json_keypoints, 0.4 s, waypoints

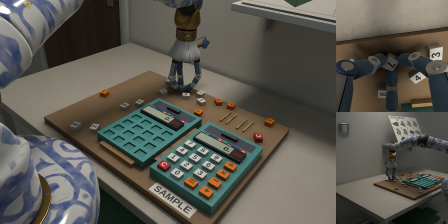R 668 125 839, 0 -1 -100, -61 -79 1, 21, tips 0 -18 147, 16 10 147, -16 9 147. Base. Camera 17 -328 1252, 66 51 -55, 64 -77 5
{"arm": {"points": [668.1, 126.2, 958.9, 680.5, 141.5, 838.7, 655.4, 109.2, 839.0], "thumb": [0.0, -17.8, 146.9], "index": [16.4, 9.6, 146.8], "middle": [-16.0, 9.1, 147.1]}, "base": [0.0, 0.0, 0.000]}

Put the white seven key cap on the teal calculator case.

{"arm": {"points": [662.9, 125.8, 988.2, 670.8, 135.7, 868.2, 656.4, 115.3, 868.2], "thumb": [0.0, -10.8, 143.6], "index": [7.7, 3.9, 142.5], "middle": [-6.9, 3.9, 142.0]}, "base": [-0.1, 0.1, 0.000]}
